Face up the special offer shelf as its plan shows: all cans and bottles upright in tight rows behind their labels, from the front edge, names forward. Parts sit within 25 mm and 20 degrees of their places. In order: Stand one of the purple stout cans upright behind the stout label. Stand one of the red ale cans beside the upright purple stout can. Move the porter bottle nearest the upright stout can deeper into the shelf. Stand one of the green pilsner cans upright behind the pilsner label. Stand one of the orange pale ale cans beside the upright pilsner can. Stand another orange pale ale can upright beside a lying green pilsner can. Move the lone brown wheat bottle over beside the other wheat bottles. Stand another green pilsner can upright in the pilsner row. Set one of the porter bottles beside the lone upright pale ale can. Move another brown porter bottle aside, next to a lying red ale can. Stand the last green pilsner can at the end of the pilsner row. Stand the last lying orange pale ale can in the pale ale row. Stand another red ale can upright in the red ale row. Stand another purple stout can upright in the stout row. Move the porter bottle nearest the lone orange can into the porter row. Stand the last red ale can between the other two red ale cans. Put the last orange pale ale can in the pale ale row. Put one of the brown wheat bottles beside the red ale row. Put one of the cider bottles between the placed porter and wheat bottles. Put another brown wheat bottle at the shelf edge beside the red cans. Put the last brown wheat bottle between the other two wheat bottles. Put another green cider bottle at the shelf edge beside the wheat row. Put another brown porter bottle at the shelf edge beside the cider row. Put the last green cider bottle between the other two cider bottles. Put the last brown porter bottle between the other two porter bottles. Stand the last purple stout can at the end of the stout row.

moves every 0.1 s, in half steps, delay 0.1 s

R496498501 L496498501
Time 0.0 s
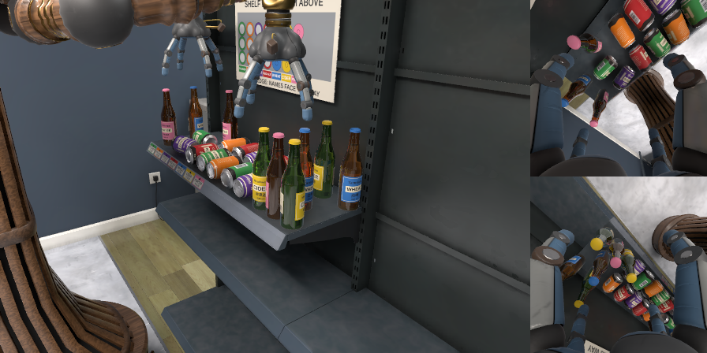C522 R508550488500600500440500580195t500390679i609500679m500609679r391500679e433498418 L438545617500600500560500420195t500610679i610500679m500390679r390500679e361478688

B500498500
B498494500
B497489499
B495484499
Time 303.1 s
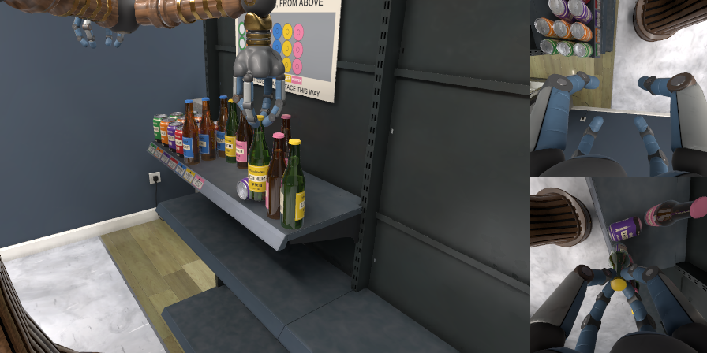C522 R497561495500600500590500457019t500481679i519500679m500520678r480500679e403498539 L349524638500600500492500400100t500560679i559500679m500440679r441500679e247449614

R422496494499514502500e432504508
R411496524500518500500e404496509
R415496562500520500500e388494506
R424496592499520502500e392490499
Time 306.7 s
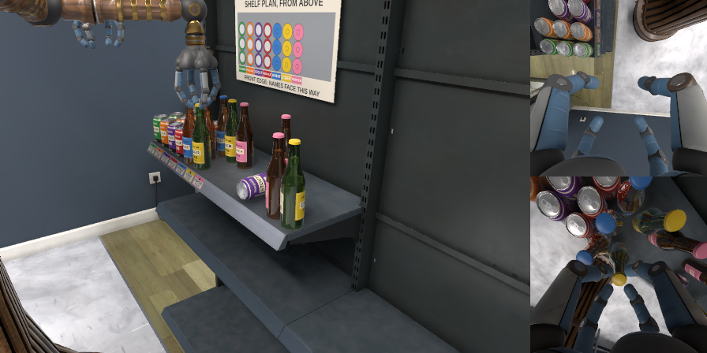C522 R448564574500600500547500412038t500471678i529500679m500529679r471500679e350494536 L349524638500600500492500400100t500560679i559500679m500440679r441500679e248449614

R515418474500506500500e514456507
R527450459500508500500e521476507
R537484443499510502500e525492508
R548500428499514502500e533500509
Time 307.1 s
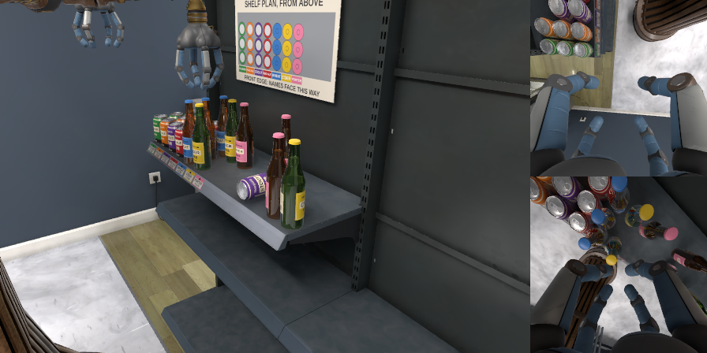C522 R452550568500600500543500410039t500470678i530500679m500529679r470500679e352485538 L349524638500600500492500400100t500560679i559500679m500440679r441500679e248448614

R559498415500518500500e541502510
R571498400500520500500e551502511
R577502387498522499500e566506512
R578498383498524499500e575502511
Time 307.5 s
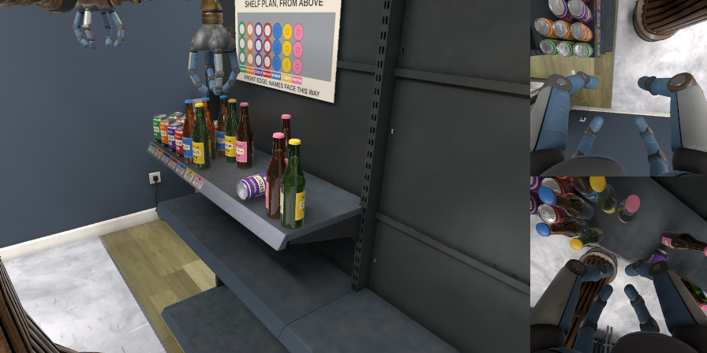C522 R466550548500600501529501404040t500470678i530500679m500530679r470500679e361485540 L349524638500600500492500400100t500560679i559500679m500440679r441500679e248449614

R579500381498524499500e586504508
R581500382498524499500e595504505
R580498384500524500500e597504502
R580498384500524500500e601504497
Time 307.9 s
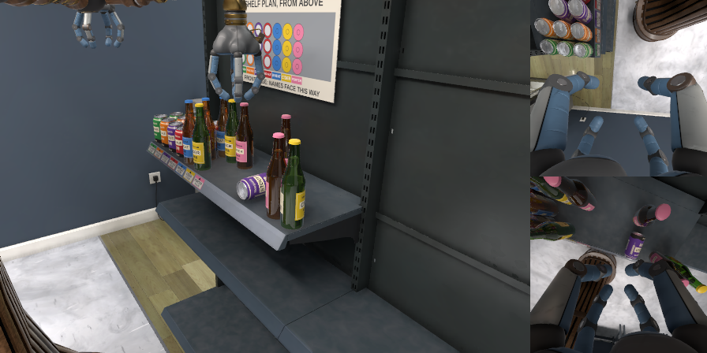C522 R485550522500600500511500401040t500470678i530500679m500530679r470500679e380485542 L349524638500600500492500400100t500560679i559500679m500440679r441500679e248449614

R577500387498522499500e605500490
R569500397498520499500
R561502409499518497500
R550514424499514497500
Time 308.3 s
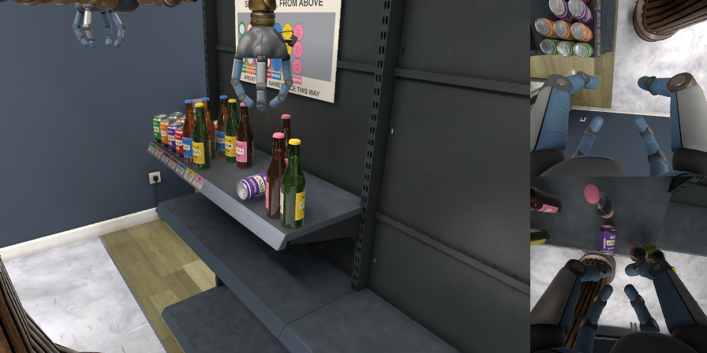C522 R501550499499600500494500400040t500470678i530500679m500530679r470500679e404485540 L350524638500600500492500400100t500560679i559500679m500440679r441500679e247449614

R537526441501512498500e554512485
R528534457500510500500
R517532470
R508520484499502497500
